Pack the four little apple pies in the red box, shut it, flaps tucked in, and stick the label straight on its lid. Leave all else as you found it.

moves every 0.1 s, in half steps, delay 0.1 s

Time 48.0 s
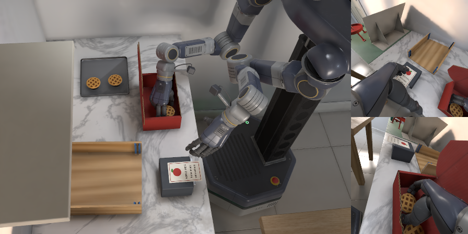C557 R510823462520598492462500408063t515508624i524585625m507585625r490541565l478540559e569798529 L533775408466584541547477585096t515512623i521394624m504394625r487393622l472396602e574767473

Rl500499501
Rr500499501
R502496500r500499501
R502484500l501500501
R502468500
R502446500
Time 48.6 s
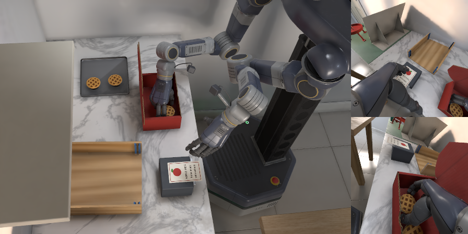C557 R510819462519598492462500408063t515508624i524585625m507585625r490540566l479539559e568797528 L533775408466584541547477585096t515512623i521394624m504394625r487393622l472396602e574767473

R502428501t500497500i500503500m500503500
R500418510501502504500
R500420525502502508500t500498500
R500442553501506514500
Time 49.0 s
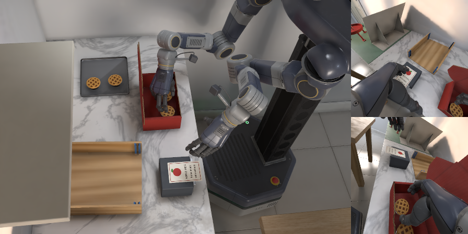C557 R510803464516598492461499408068t515505624i524588625m507588625r490540566l479540560e563796527 L533775408466584541547477585096t515512623i521394624m504394625r487393622l472396602e574767473

R499466582503510522500
R501482598504512526500
R500488603503514528500
R498492603505514530500
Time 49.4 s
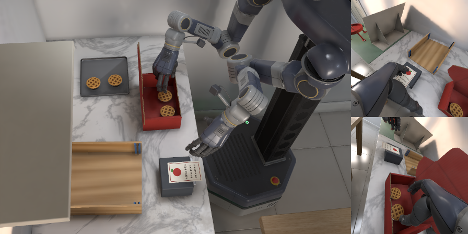C557 R509798484497600493453493412068t515505624i524588625m507588625r490540566l479540560e574799531 L533775408466584541547477585096t515512623i521394624m504394625r487393622l472396602e574767473

R498492603505512530500
R495492602505512530500
R495492600504512528500
R489494593506510527500
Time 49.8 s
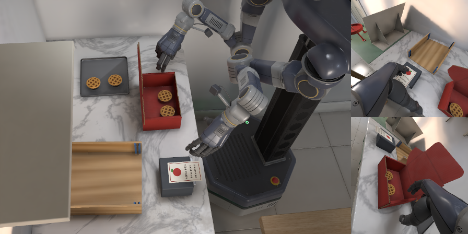C557 R507796509472596499447484417068t515505624i524588625m507588625r490540566l479540560e588800531 L533775408466584541547477585096t515512623i521394624m504394625r487393622l472396602e574767473

R483498584508508527500
R474502572510504524500
R465504562511500520500
R455510552513496520500
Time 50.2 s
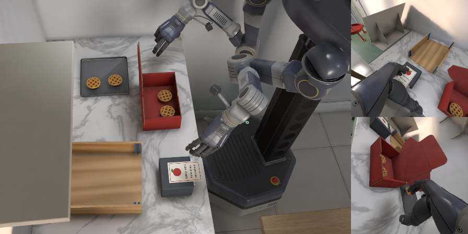C557 R500796525456590506449481416068t515505624i524588625m507588625r490540566l479540560e591800529 L533775408466584541547477585096t515512623i521394624m504394625r487393622l472396602e574767473

R444514542516492517500
R435516530518488514500
R429520521520486514500
R420524509521484511500
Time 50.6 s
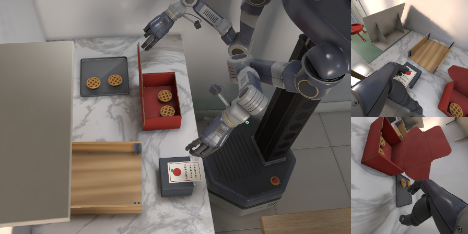C557 R486800531447584513457487411068t515505624i524588625m507588625r490540566l479540560e583800532 L533775408466584541547477585096t515512623i521394624m504394625r487393622l472396602e574767473

R413526498525480509500
R408528493527478508500
R407528489527476508500
R414526485524476507500
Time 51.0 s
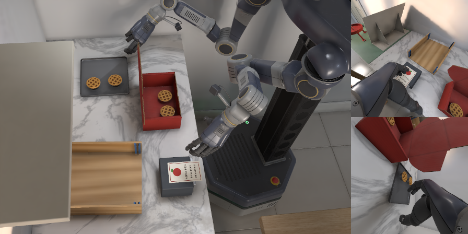C557 R466806531440578519473502404068t515505624i524588625m507588625r490540566l479540560e567797535 L533775408466584541547477585096t515512623i521394624m504394625r487393622l472396602e574767473

R424522481520476506500
R434516474515476505500
R446510470513474503500
R463504464509474502500
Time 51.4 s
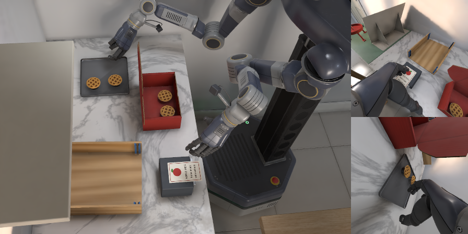C557 R449810525434574516493515401068t515505624i524588625m507588625r490540566l479540560e554792538 L533775408466584541547477585096t515512623i521394624m504394625r487393622l472396602e574767473

R478498458504472499500
R496488449497472497500
R511480444493472496500
R528474436488470493500
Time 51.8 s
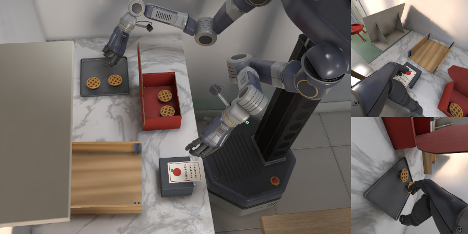C557 R448808515434575503512514402068t515505624i524588625m507588625r490540566l479540560e547788538 L533775408466584541547477585096t515512623i521394624m504394625r487393622l472396602e574767473

R537470430486468491500
R538472434486470491500
R535480440488474491500
R523502460490484494500
